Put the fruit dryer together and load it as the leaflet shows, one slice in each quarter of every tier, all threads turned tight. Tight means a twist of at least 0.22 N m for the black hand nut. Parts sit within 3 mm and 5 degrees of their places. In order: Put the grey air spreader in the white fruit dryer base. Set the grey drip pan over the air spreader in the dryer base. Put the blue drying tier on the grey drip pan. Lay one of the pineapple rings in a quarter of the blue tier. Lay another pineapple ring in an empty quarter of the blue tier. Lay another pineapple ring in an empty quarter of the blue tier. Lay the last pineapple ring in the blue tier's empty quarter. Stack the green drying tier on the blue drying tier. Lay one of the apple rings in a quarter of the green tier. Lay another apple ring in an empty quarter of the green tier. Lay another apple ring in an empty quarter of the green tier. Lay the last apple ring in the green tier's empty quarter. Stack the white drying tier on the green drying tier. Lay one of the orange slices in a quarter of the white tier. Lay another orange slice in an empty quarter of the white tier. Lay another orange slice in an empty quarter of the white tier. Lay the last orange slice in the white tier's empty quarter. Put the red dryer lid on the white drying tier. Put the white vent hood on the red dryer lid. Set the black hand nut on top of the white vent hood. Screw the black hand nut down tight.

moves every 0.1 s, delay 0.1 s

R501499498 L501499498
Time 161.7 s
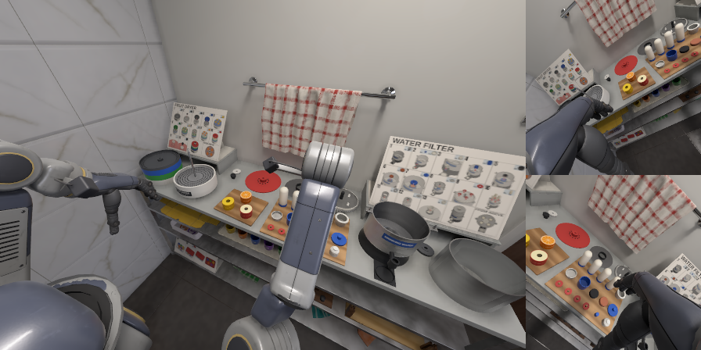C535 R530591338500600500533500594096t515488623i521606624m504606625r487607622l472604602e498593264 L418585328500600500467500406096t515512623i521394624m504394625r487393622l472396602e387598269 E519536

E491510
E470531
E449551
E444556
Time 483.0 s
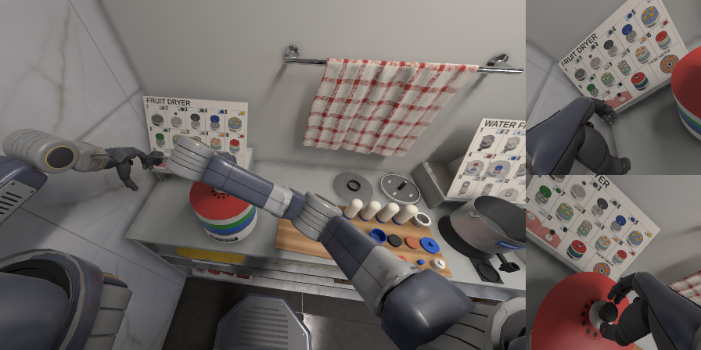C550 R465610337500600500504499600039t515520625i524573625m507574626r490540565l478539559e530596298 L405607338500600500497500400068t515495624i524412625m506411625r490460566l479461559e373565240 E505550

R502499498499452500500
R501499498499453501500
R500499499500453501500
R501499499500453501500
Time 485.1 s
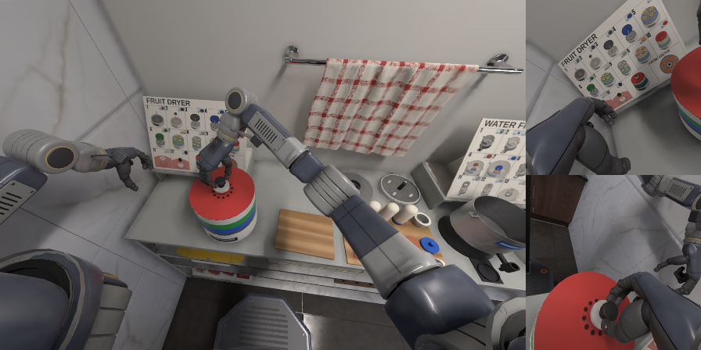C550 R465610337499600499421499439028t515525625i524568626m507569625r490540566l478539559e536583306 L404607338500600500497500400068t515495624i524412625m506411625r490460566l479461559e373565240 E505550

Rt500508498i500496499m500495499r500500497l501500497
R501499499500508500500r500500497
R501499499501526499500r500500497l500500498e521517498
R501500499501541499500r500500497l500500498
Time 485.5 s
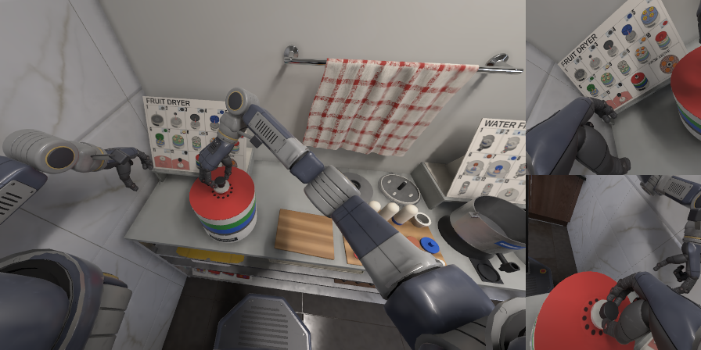C550 R465610337500600499418499443027t515527624i524568625m507569625r490540562l479539556e537584306 L404607338500600500497500400068t515495624i524412625m506411625r490460566l479461559e373565240 E505550

R501500499500547500500t501509498m499495498r500500497l500501498
R501499499500547501500t501510498i499496499m499494498l501501498
R501499499500547501500t501511498i499495499r500501497l500501498
R501499499500548500500l500501498
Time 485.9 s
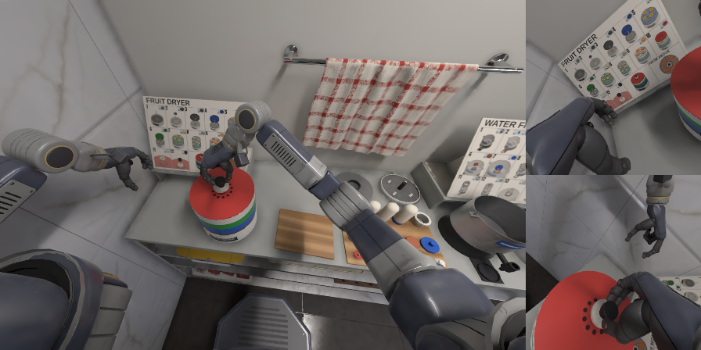C550 R465609337500600500400500506027t515527624i524568625m506568625r490540559l479540554e548595303 L404606338500600500497500400068t515495624i524412625m506411625r490460566l479461559e372565240 E505550

R501499499500548500500
R501500500500547500500
R501500500500547500500t501511497r499501499l500501499
R501499500500548499500e475493501
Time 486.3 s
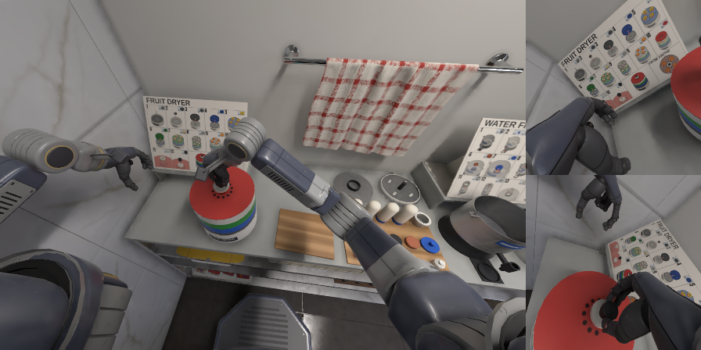C550 R465609337500600500429500570026t515527624i524568625m506568625r490541557l478541552e548600300 L404606338500600500497500400068t515495624i524412625m506411625r490460566l479461559e372565240 E505550

R501499500500548499500
R501499500501548500500r500502499
R502499500501548500500
R502499500500540500500t500507498i499498499m500497499r500501500
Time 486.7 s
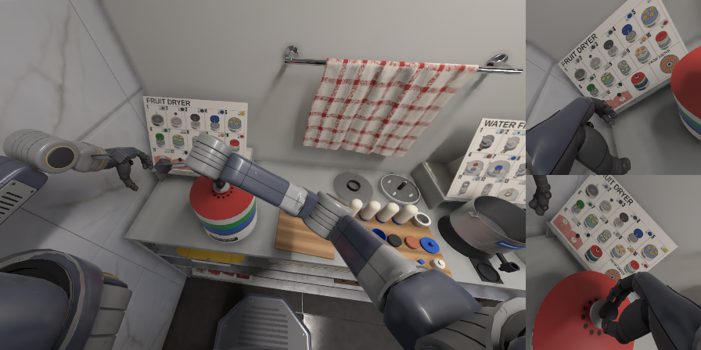C550 R465610337500600500503500600026t515526624i524567625m506568625r490543556l478542551e530596299 L404607338500600500497500400068t515495624i524412625m506411625r490460566l479461559e373565240 E505550

R501499500500521500500t500502500i500499500m500499500r500499500
Rt501499500i500502500m500502500
Rt502498500i500503500m500503500r500499500
Rt502498500i500505500m500505500
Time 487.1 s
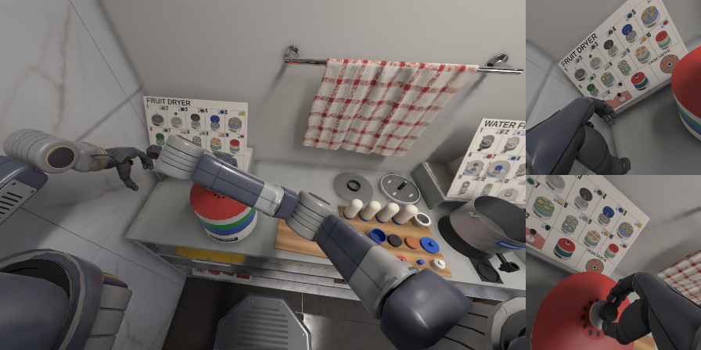C550 R465610337500600500530500595029t513524625i524568625m506567625r490542556l478542551e526594298 L405607338500600500497500400068t515495624i524412625m506411625r490460566l479461559e373565240 E505550

Rt501496500i500505500m500505500r500499502l500499501
Rr500499504
Rl501498505
R501500498500492500500r500499506l500499503e507500503
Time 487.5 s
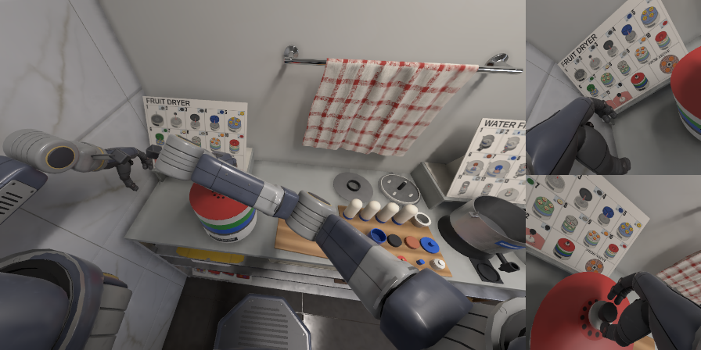C550 R465610337500600500530500595038t515520625i524573625m506573625r490541558l478541552e526594298 L404607338500600500497500400068t515495624i524412625m506411625r490460566l479461559e372565240 E505550

R502500499500473500500t500501500l501499506
R503500499500457500500r500500504
R502499498500451500500r500500502l501499503
R501499498500451500500r500500502e536507503
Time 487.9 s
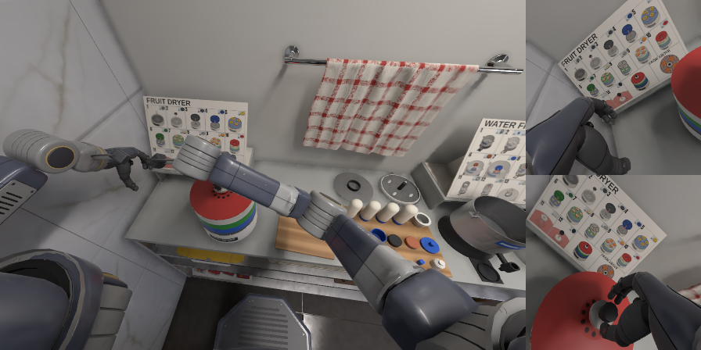C550 R465610337500600500493500600039t515520625i524574625m506574625r490540564l479540558e535597299 L405607338500600500497500400068t515495624i524412625m506411625r490460566l479461559e373565240 E505550

R501499499500451501500l500500501
R500499499500450501500l500500501
R500499499500450501500t500499500
R501499499499450501500
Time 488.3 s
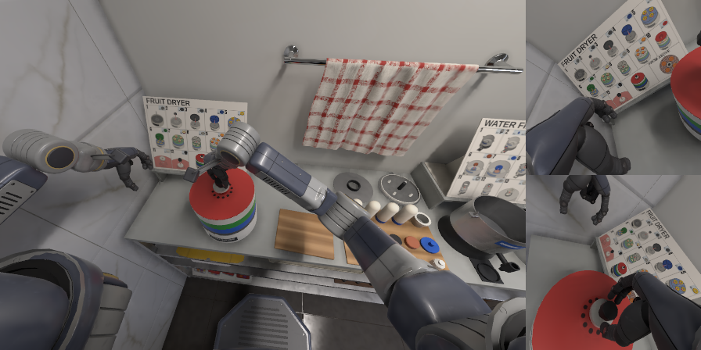C550 R465610337501600500421500561038t515520625i524574625m506574625r490540566l479539560e549599300 L404607338500600500497500400068t515495624i524412625m506411625r490460566l479461559e372565240 E505550

R502499499499450501500
R501499500500450501500
R500498500500450501500
R500498499500451501500
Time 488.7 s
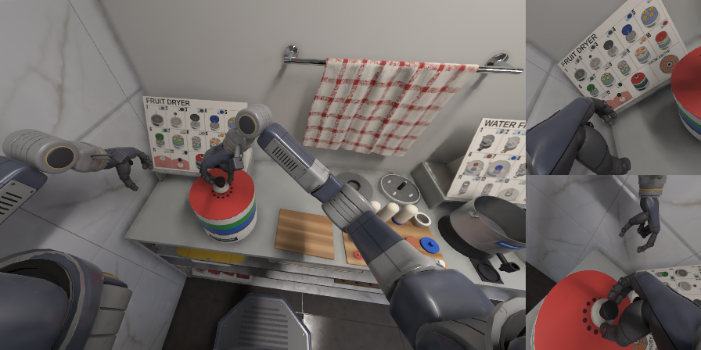C550 R465610337500600500400500499039t515520625i524574625m506574625r490540566l479539560e548594303 L404607338500600500497500400068t515495624i524412625m506411625r490460566l479461559e372565240 E505550

R501499498500452500500
R501499498500458500500
R501498498500477501500
R502499498500493501500
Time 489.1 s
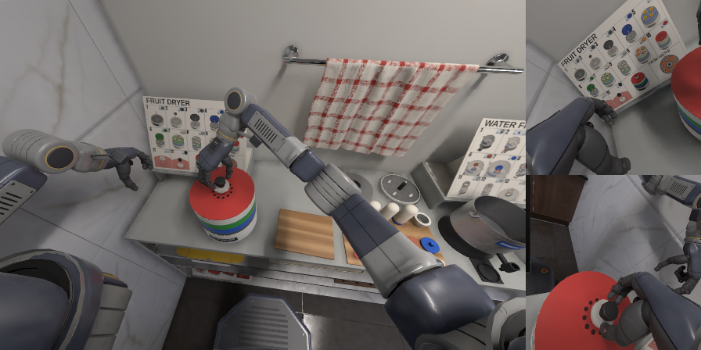C550 R465610337500600500425500434039t515520625i524574625m506574625r490540566l479539560e535580307 L404607338500600500497500400068t515495624i524412625m506411625r490460566l479461559e372565240 E505550

R503500499
Rt500506500i500496501m500496501
hold
R500500499i500495500m500495500
